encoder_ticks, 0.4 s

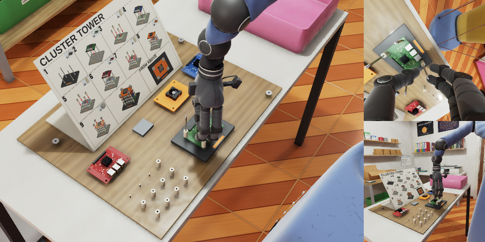R joints 124 28 -118 132 -50 20 36, 509 -13 102, -13 18 -98, -92 34 19, 19, tips 0 -22 176, 15 21 178, -15 17 177. Torso joints 554. Camera -79 463 1088, 51 -35 -78, -57 -82 0
3462,2362,705,3555,1479,2276,2456,19,0,-22,176,15,21,178,-15,17,177,554

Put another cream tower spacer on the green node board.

3508,2352,743,3530,1472,2353,2491,30,0,-27,177,15,26,178,-15,25,178,555
